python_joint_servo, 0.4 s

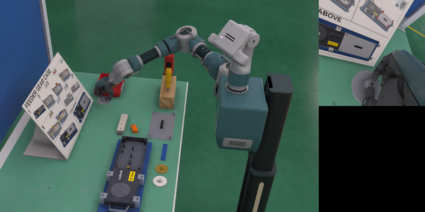R joints 94 60 -110 94 -127 57 -106, 618 -336 59, 1 0 -100, 91 -42 1, 5, tips 18 32 107, 18 60 108, 6 44 63, -10 41 57, -22 41 52. Torso joints 691. Base. Camera 220 1228 1236, 7 -79 -60, -99 -11 3
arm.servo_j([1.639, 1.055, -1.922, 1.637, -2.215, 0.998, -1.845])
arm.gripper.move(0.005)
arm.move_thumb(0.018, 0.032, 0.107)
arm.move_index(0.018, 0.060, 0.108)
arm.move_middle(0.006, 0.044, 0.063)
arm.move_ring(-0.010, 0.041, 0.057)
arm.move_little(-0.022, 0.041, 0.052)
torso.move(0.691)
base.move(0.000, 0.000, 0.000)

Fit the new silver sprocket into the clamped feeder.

arm.servo_j([1.707, 0.975, -1.947, 1.734, -2.202, 1.063, -1.785])
arm.gripper.move(0.000)
arm.move_thumb(0.019, 0.039, 0.104)
arm.move_index(0.020, 0.052, 0.104)
arm.move_middle(0.006, 0.044, 0.062)
arm.move_ring(-0.010, 0.044, 0.055)
arm.move_little(-0.022, 0.042, 0.051)
torso.move(0.689)
